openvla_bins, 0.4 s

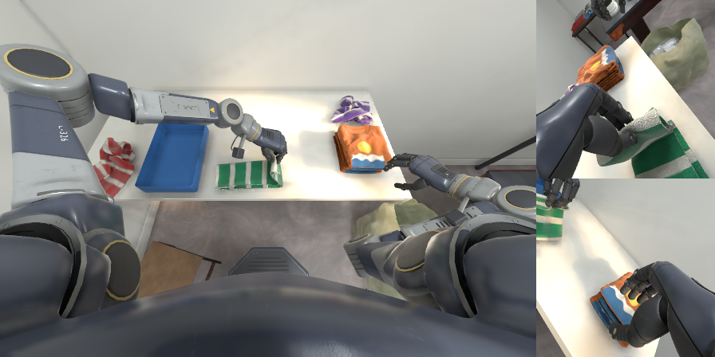R 392 -6 556, -19 15 97, -46 -89 5, 44, tips 15 17 124, 21 76 126, 4 77 126, -13 77 122, -27 79 109. L 27 -67 635, 11 46 88, -99 6 9, 5, tips 15 -34 125, 21 -54 127, 3 -53 127, -13 -48 122, -28 -49 110. Base. Head 0 62. Camera 666, 0 -47 -88

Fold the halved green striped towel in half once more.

128 128 128 128 128 128 118 128 128 128 128 128 128 128 128 128 128 128 128 128 128 128 93 128 128 128 136 122 0 128 128 128 128 128 128 128 128 128 128 128 128 128 128 128 128 128 128 128 128
